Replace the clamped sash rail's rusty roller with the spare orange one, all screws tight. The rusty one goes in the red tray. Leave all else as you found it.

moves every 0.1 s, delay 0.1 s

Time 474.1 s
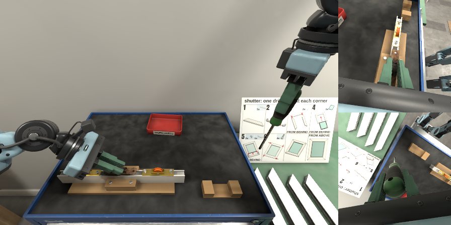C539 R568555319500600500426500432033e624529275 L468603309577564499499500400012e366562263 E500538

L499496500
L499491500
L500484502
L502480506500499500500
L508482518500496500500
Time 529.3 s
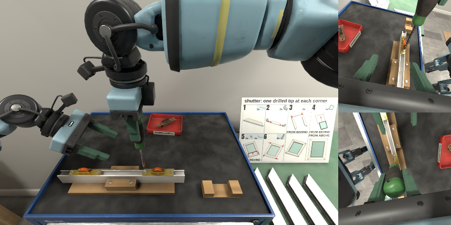C539 R483566311499600500493500600034e559512295 L461588318583556500500500400070e365561261 E500538

R500501500500447500500e499507503
R500500499499444500500
R500500500499442500500
R500501500500441500500
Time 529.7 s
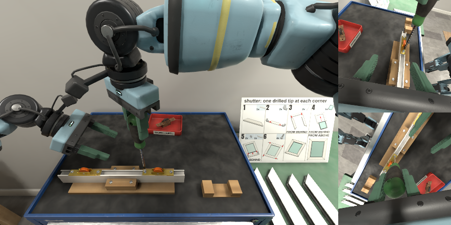C539 R483566311499600499421500562034e559517297 L461588319583556500500500400070e365561262 E500538

R500500500500441501500
R500500500499441501500e498510504
R500500500500441500500
R500500500500440500500
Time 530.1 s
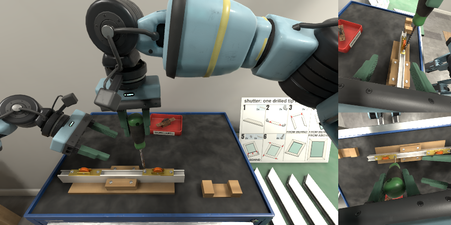C539 R483567311500600498403500478034e559523300 L461589319583556500500500400070e365561262 E500538

R500500500500453500500
R500500500500476500500
hold
R500500500
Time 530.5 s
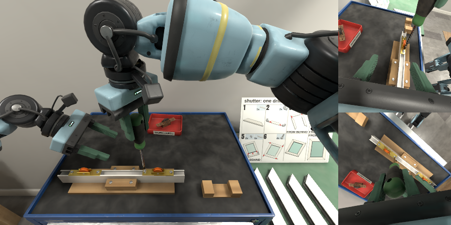C539 R483566311501600499437500422034e558526301 L461588318583556500500500400070e365561262 E500538

hold
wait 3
R500500501
hold
R500500500
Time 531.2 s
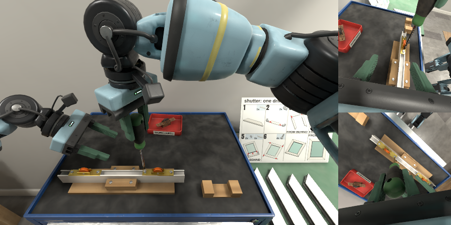C539 R483567311501600499438500422034e558526301 L461588319583556500500500400070e365561262 E500538

hold
hold
R500505499
R501511499500502500500
R501509499499522500500
